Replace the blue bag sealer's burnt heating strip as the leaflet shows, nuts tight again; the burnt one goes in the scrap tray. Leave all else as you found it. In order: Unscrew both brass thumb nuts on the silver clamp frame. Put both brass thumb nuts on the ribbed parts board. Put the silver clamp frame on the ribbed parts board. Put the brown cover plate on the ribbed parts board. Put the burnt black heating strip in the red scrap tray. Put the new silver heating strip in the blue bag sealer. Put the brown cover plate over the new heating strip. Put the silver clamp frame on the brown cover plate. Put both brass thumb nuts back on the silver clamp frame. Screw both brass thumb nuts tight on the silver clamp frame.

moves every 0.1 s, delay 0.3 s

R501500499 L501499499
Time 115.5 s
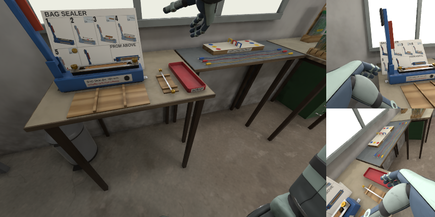C543 R510515352435547560576544548081t513490603i518589604m503589605r489590602e561508273 L388533303557563553550524417081t513510603i518411604m503411605r489410602e376553207 E481543

R501500500
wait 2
R502500499e504497501 L502500500e499499499
Re506495502 Le498499498
Re505494503 Le498499498
R501500499e505495503 Le498498498
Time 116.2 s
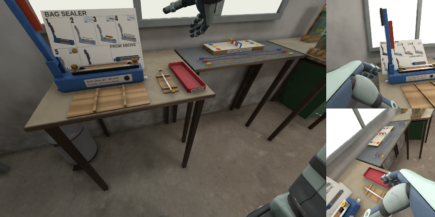C543 R510516352435547560576544548081t513490603i518589604m503589605r489590602e561508273 L388534303557563553550524417081t513510603i518411604m503411605r489410602e376553207 E481543

Re505494503 Le498498497
Re506493503 L501499499e498498497
Re507492504 Le498497497
Re507491504 Le498497496
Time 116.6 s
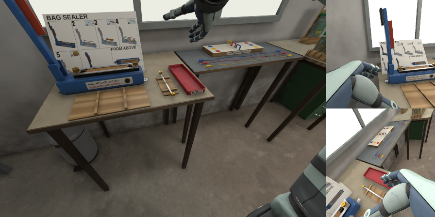C543 R510520352435547560576544548081t513490603i518589604m503589605r489590602e564509274 L388537303557562553550524417081t513510603i518411604m503411605r489410602e375556206 E481543

Re507491504 Le498497496
Re507490505 L501500499e498496496
R502500499e508489505 Le498496496
Re508489505 Le499495495
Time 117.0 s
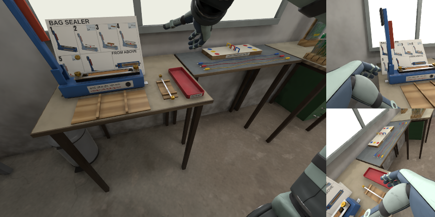C543 R510525352435547560576544548081t513490603i518589604m503589605r489590602e567511275 L388543303557562553550524417081t513510603i518411604m503411605r489410602e374560204 E481543

Re507488506 Le499494495
Re506487506 L502499499e499494495
Re506486506 Le499494495
R501500499e506486506 Le500493494
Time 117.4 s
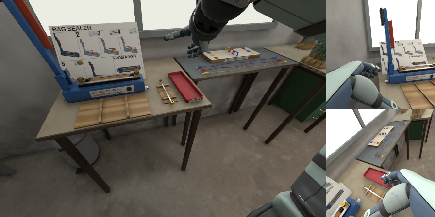C543 R510532352435547560576544548081t513490603i518589604m503589605r489590602e570513278 L388550303557563553550524417081t513510603i518411604m503411605r489410602e374565202 E481543

R501500499e506486506 L501500499e500493494
Re505486506 Le500493495
Re505486506 Le500492495
Re505486507 L502499499e501492494
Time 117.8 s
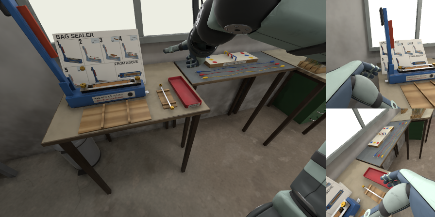C543 R510541352435547560576544548081t513490603i518589604m503589605r489590602e573515280 L388558303557563553550525417081t513510603i518411604m503411605r489410602e374570200 E481543

Re504485507 Le501491494
Re503484507 Le501491494
Re503484507 Le502490494
R502500499e503485507 Le502490494
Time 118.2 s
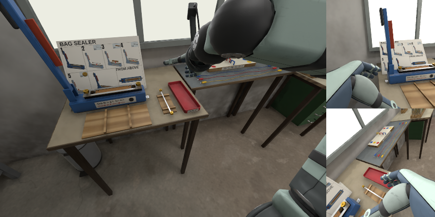C543 R510550352435547560576544548081t513490603i518589604m503589605r489590602e575517283 L388567303557563553550524417081t513510603i518411604m503411605r489410602e374575197 E481543

Re502485507 Le502490494
Re501485507 Le502489495
R501500499500500501500e501485507 Le502489495
Re501485507 Le502488495
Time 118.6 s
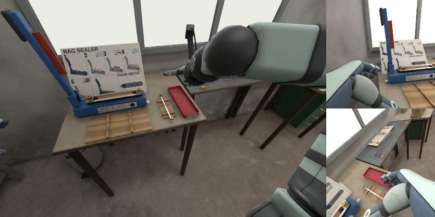C543 R510559352435547560576544548081t513490603i518589604m503589605r489590602e576519286 L388576303557563553550524417081t513510603i518411604m503411605r489410602e375580194 E481543

Re500485507 L502499499e503488495
Re499485507 Le503488495
Re498485508 Le502487495
Re498485508 L501499499e503487495
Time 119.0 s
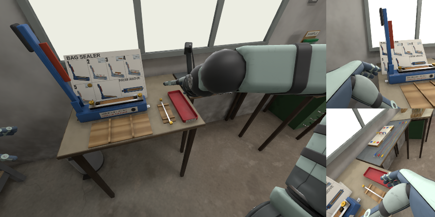C543 R510568352435546560576544548081t513490603i518589604m503589605r489590602e576521288 L388585303557563553550524417081t513510603i518411604m503411605r489410602e376584192 E481543

R502499499e498485508 Le502486496
Re497485508 Le502486496
Re497485509 Le502485496
Re496485509 Le502484496
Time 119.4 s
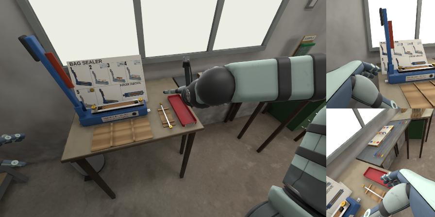C543 R510576352435546560576544548081t513490603i518589604m503589605r489590602e575523292 L388594303557563553550524417081t513510603i518411604m503411605r489410602e377587190 E481543

Re495486509 Le502484497
Re495486509 L501499498e502485497
Re495486510 Le502484497
Re495486510 Le501482498
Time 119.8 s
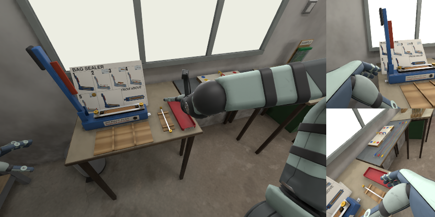C543 R510585352435546560576544548081t513490603i518589604m503589605r489590602e573525295 L388602303557563553550524417081t513510603i518411604m503411605r489410602e378589188 E481543

Re494487510 Le501482499
Re494488510 Le500482500
R501499498e494488510 Le500482500
Re494488510 Le500483501
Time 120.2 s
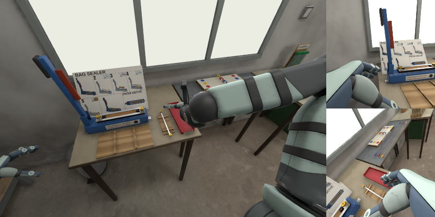C543 R510593352435547560576544548081t513490603i518589604m503589605r489590602e571528299 L388611303557563553550524417081t513510603i518411604m503411605r489410602e379590187 E481543

Re494489509 Le500483501
Re494491508 Le499484501
Re495492507 L502498499e499486502
Re496494507 L502498499e499487502
